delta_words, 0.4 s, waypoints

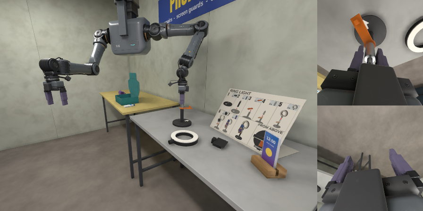R -586 175 804, 0 100 0, -97 0 26, 94. L 165 245 1026, 0 100 0, -23 0 -97, 33. Base. Camera 417, -1 25 97, 100 3 0

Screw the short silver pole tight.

L up 1 ccw 23 close 1 B500500500
